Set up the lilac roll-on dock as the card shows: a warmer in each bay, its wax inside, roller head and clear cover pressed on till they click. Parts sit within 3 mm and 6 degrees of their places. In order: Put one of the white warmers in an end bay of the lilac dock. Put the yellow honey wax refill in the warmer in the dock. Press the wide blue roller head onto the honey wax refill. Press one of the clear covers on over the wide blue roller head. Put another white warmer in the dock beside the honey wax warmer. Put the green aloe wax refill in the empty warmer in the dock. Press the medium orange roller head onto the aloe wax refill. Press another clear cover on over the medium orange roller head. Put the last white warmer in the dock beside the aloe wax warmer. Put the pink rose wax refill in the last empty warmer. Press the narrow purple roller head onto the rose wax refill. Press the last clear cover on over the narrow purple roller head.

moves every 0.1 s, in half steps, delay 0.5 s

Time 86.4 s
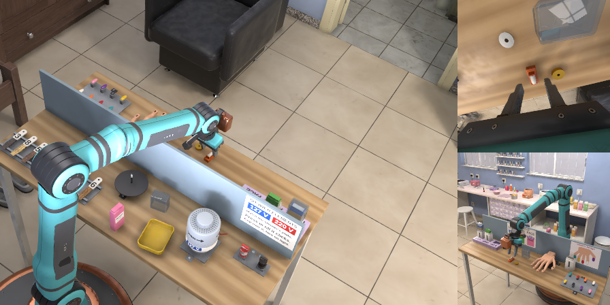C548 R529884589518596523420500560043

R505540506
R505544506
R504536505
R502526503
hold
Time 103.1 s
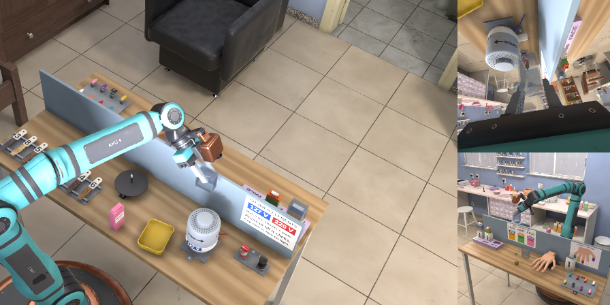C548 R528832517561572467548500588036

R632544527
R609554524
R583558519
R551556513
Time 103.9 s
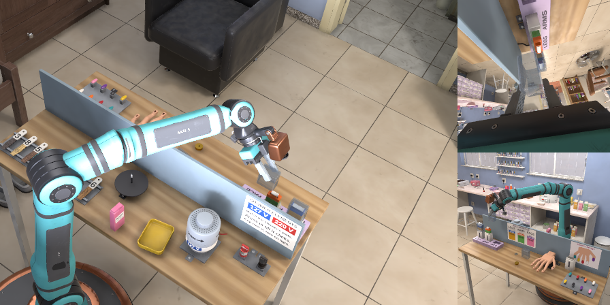C548 R576833523557574464553500585036

hold
hold
hold
R496496500
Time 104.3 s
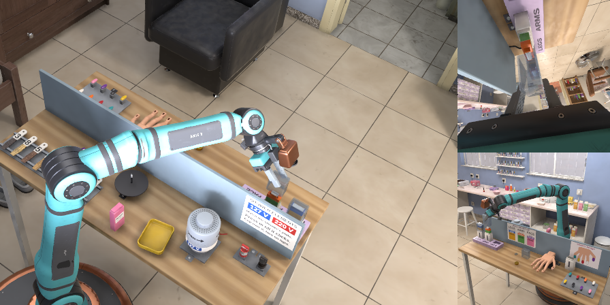C548 R584842525557573464553500585036

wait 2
R496508500
R498522501499500498500
R498542501
R497554499
R497556499
R497550499
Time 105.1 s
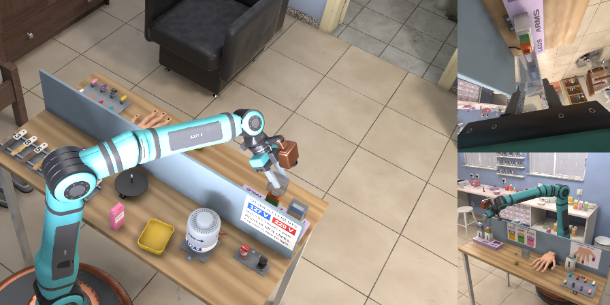C548 R584843525558573464553500585036

R497538499
R497526499
R497516499
R497510499
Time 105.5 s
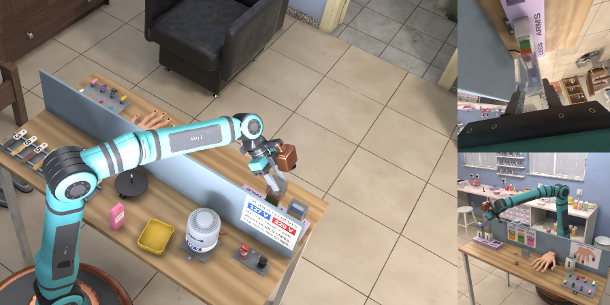C548 R584848525558573464553500585036

R497512499
R497512499
R499516498
R501516497
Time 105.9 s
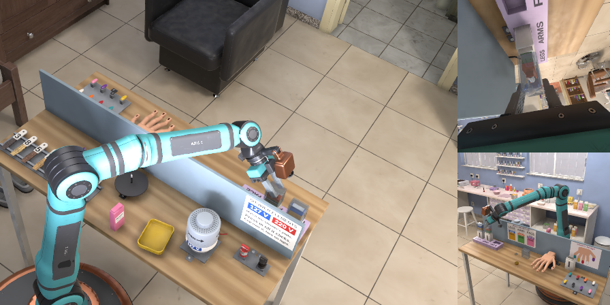C548 R584856525558573464553500585036

R502518496
R502522496
R504524495
R505524497
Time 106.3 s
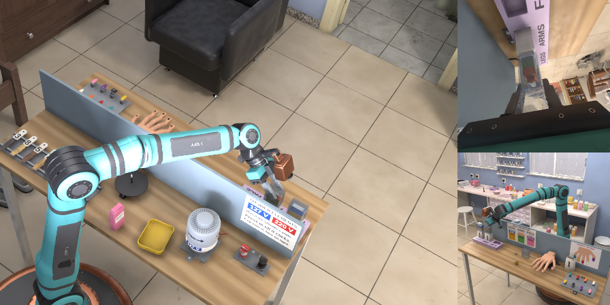C548 R584859525558573463553500585036

hold
hold
R502514499
R497504499
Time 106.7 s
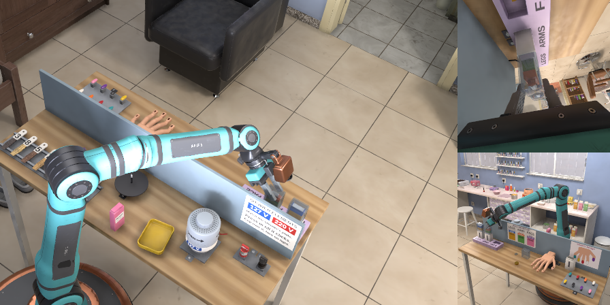C548 R584860525558573464553500585036

R497494499
R496488500
R496486500501500502500
hold
hold
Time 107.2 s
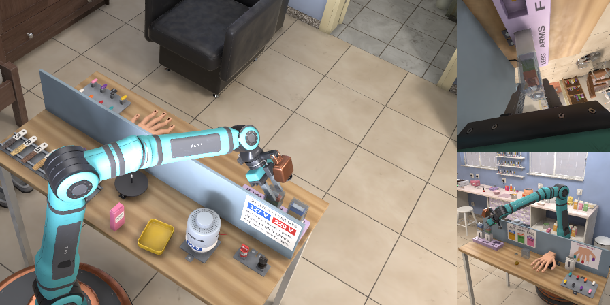C548 R584860525559572464553500585036

hold
hold
R496500500
R496504500501500502515
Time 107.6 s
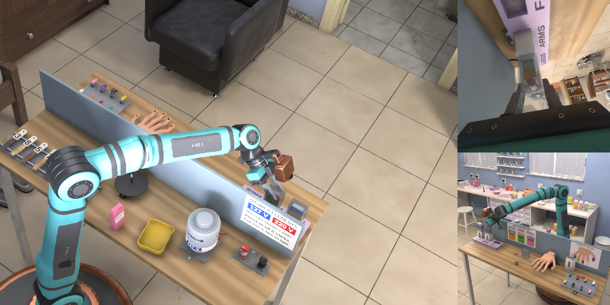C548 R584859525558573463553500585036

R496506500
hold
hold
hold
hold
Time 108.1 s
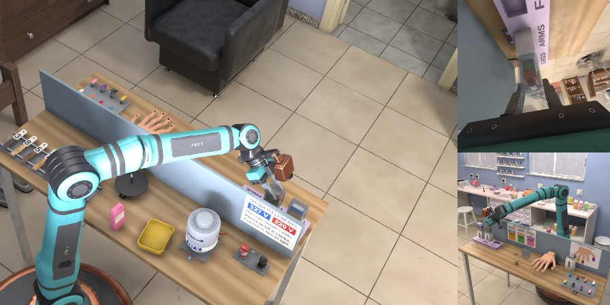C548 R584859525558573463553500585036

R492476503
R485456507
R477438512
R467436516
R452448528500502500500
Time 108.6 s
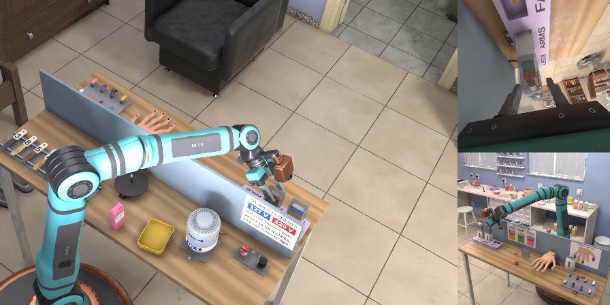C548 R583860525558573464553500585051

R431464541500504500507
R404482558500506500500
R385494569500506500500
R369502578500506500500
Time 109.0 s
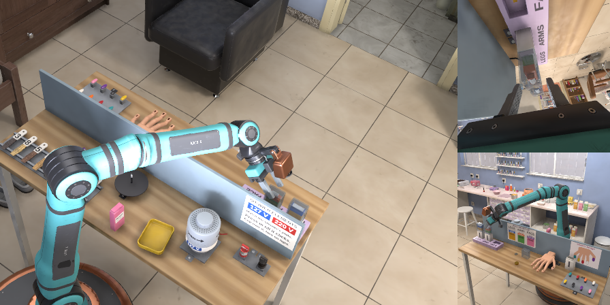C548 R582855526558573464553500585051

R364504581500506500500
R361510584500508500500
R363510583501508502500
R362512582501508502500
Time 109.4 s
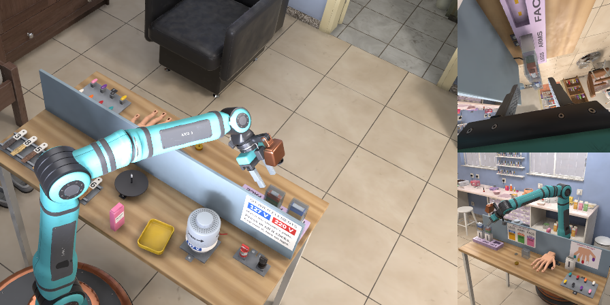C548 R572848532557573463555500584058

R362512583501508502500
R362514582501508502500
R362514582501508502500
R361514582501508502500
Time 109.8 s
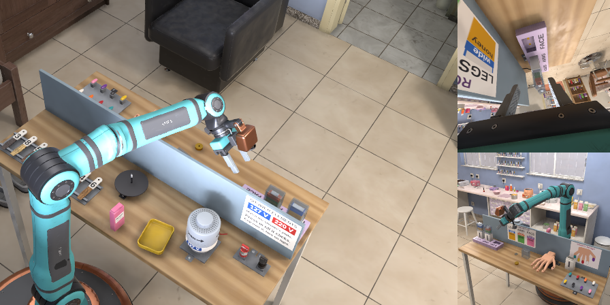C548 R551849546556573460558500582058

R361514582501508502500
R362514584501508502500
R363514582501508502500
R363514582500508503500
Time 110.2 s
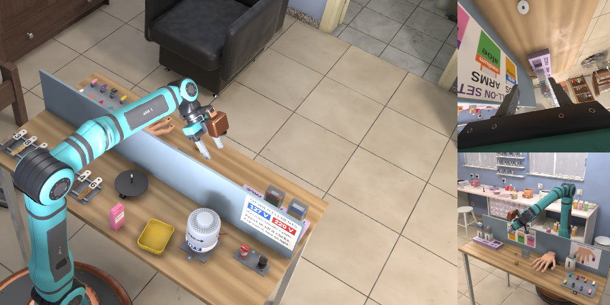C548 R528851560554573458561500579058

R362516582500508503500
R362516582500508503500
R363516584501510501500
R362516584501510501500
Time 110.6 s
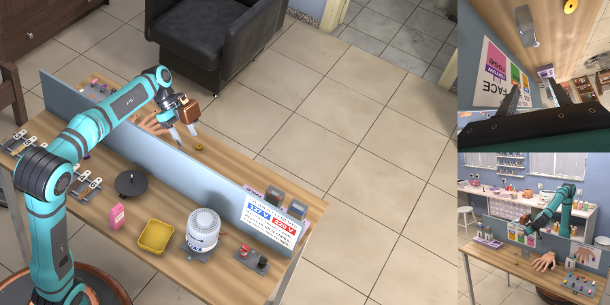C548 R505854573552573456565499576058

R363516583501508501500
R362516582501508501500
R363516580500508503500
R362518580500508503500
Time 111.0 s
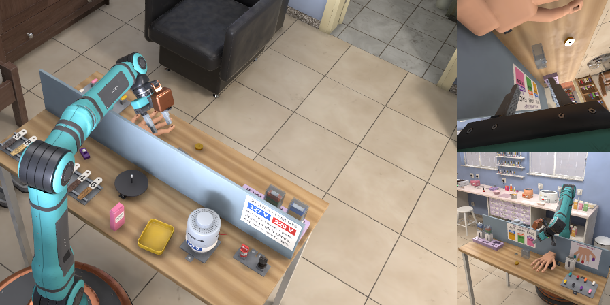C548 R482856587550573454568500573058

R364520578500508503500
R372520572501508501500
R384518564501508501500
R402520552
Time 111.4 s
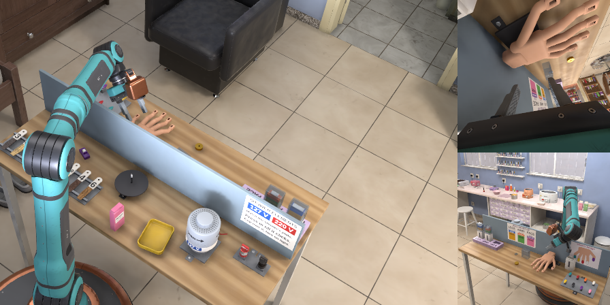C548 R459859601548573452571499570058

R420522539500506503500
R448526521
R471528506
R488520498502502501500
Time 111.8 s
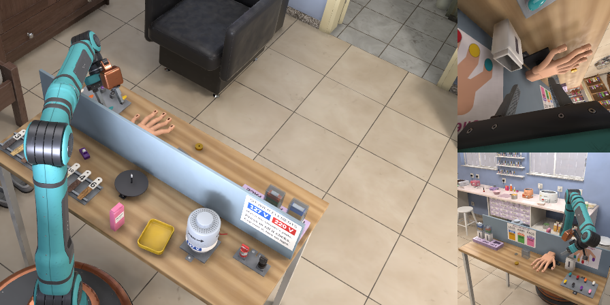C548 R436862615546573450574499567058

hold
hold
hold
hold
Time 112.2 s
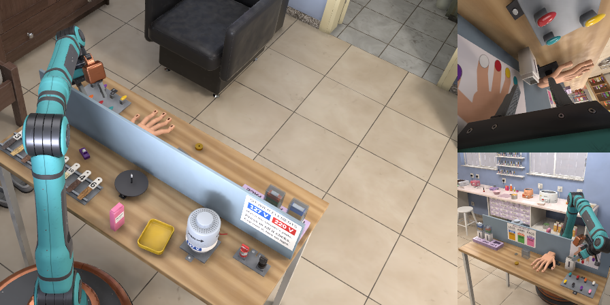C548 R422866622544574448576500565058

hold
R503498497
R504498495
hold
hold
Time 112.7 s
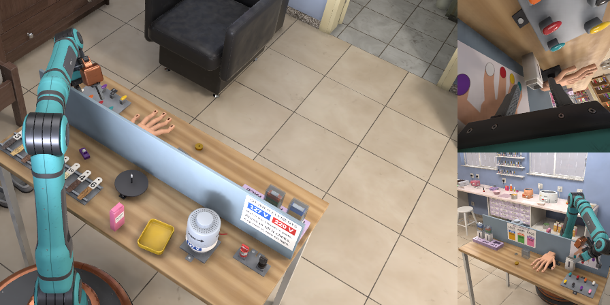C548 R420869623543574448577500564058

hold
R506504489
R513510482
R519518474
R521524471
R523530472
R523532472
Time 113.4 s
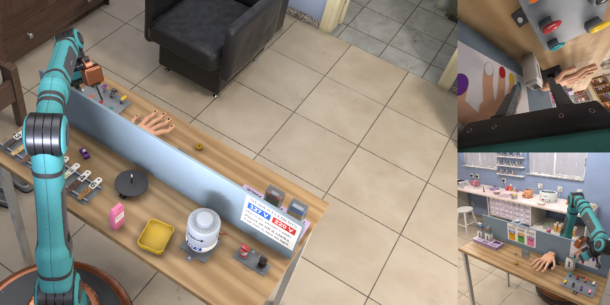C548 R420869622543574448577500564058

R520528475
R515522479500500500497
R510512485
R505506491
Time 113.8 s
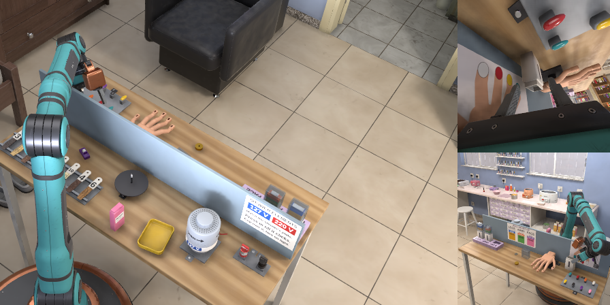C548 R423872619543574448577500564058

hold
hold
hold
R501496498500500500477
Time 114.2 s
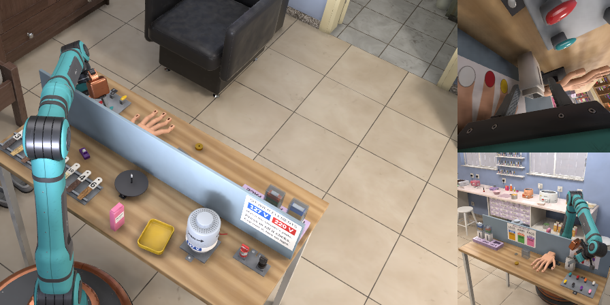C548 R426877615543574448577500564057

hold
hold
R500498497
R500494497
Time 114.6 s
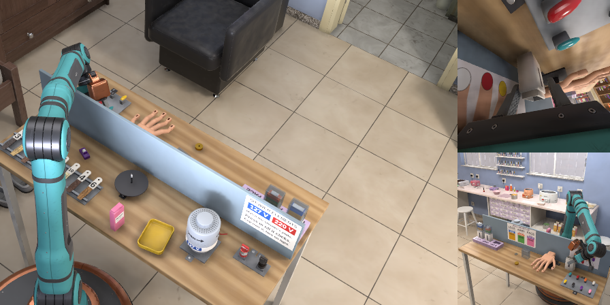C548 R427879614543574448577500564055

R501490498
R506480502
R509468510
R511460515
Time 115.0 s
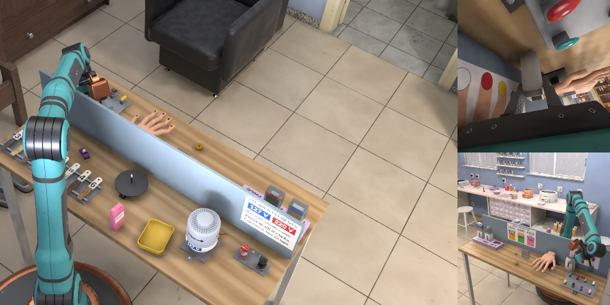C548 R427878614543574448577500564036

R511460515
R509468510
hold
hold
hold
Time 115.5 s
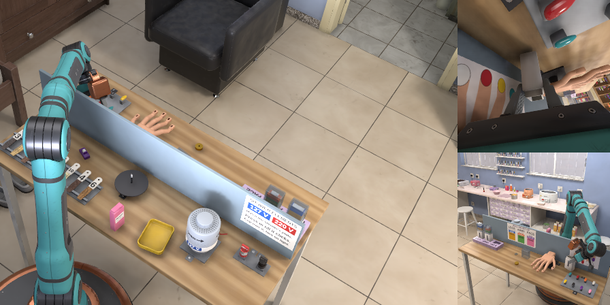C548 R428876615543574448577500564036

hold
R514476496500498500500
R533454491
R560430475498494499500
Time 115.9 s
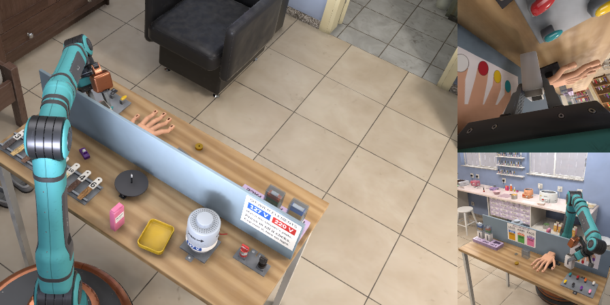C548 R429871618543574448577500564036

R583422457498494499500
R604426436498490496500
R620434427500490497500
R630450417500488497500
R634462417500490500500
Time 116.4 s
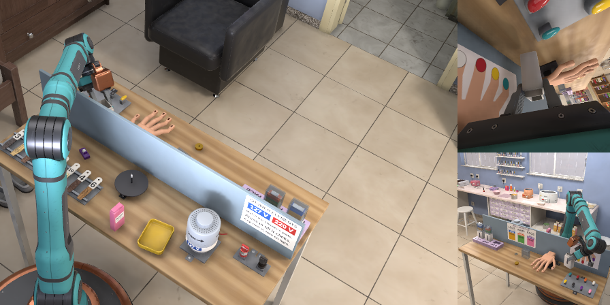C548 R431868618543574448577500564036

R636478414500490500500
R638486414500490500500
R639494412503490500500
R638498413503490500500
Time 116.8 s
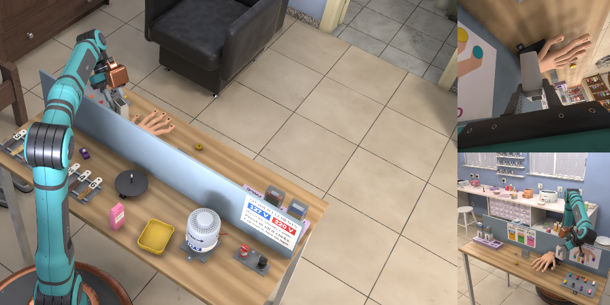C548 R447857609546573450574500568036

R638500414503490500500
R638504414500490500500
R638506414500492500500
R638508415500492500500
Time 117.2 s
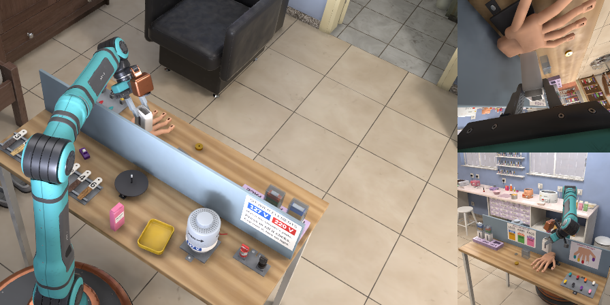C548 R469852595548574453570501572036

R638508415502492499500
R637510414502492499500
R638512413500492497500
R638514413500492497500
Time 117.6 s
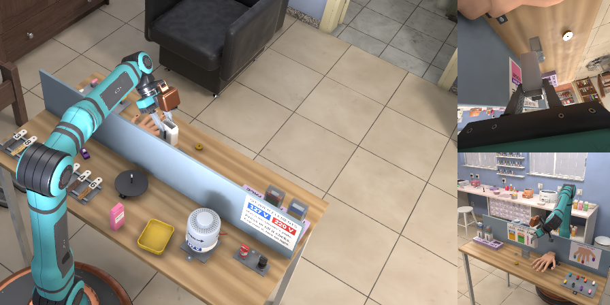C548 R492852581550575456566500575036

R637516416499492498500
R637518416499490498500
R632522419499490498500
R626526421500490497500
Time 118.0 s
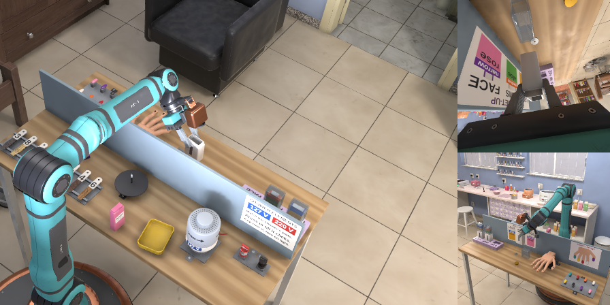C548 R515854567552575459562500578036

R608532434500490497500
R588538445
R560542463499494498500
R535542477
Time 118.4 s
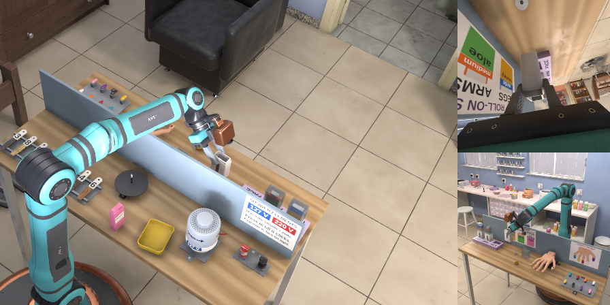C548 R538857553553575461559500581036

R515530490499498498500
hold
hold
R497498499
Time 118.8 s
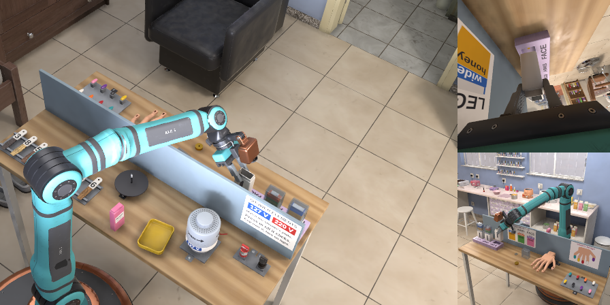C548 R558862542556575464554500584036

R497498499
hold
hold
hold
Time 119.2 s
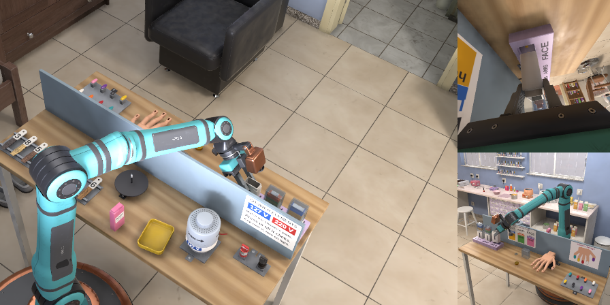C548 R563868539557574464553500585036

R494496501
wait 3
R497498499
hold
hold
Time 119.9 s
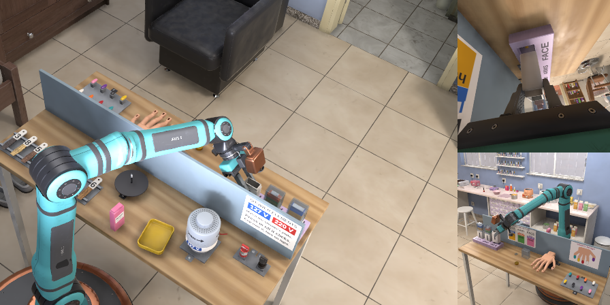C548 R562868539557574464553500585036

R497504499498500501500
R496512498
R496516498
R499514498
R499512498
R499514498
R497518499
